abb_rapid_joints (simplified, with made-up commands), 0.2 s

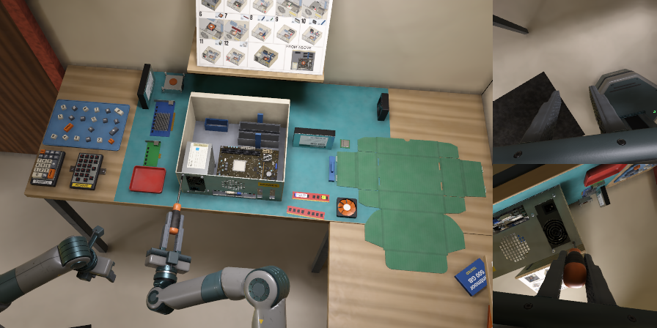R joints 112 -3 -113 109 -158 99 150, 693 120 1008, 100 3 -3, -1 86 51, 29. L joints 112 57 -85 114 -69 106 -126, 499 318 962, 0 0 -100, -12 -99 0, 50. Torso joints 506. Base. Camera 206 -177 2401, 45 6 -89, 11 -99 -1
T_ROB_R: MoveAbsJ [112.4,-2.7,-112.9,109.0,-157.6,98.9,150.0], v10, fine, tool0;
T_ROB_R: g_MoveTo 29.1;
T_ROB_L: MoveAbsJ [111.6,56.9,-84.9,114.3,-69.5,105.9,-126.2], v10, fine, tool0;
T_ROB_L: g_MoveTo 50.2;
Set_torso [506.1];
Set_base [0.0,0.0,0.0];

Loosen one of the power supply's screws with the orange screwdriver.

T_ROB_R: MoveAbsJ [114.0,-3.4,-115.1,108.0,-156.3,97.2,144.9], v50, fine, tool0;
T_ROB_R: g_MoveTo 20.2;
T_ROB_L: MoveAbsJ [111.5,56.9,-84.9,114.1,-69.6,105.9,-126.4], v10, fine, tool0;
Set_base [-0.2,0.0,0.0];
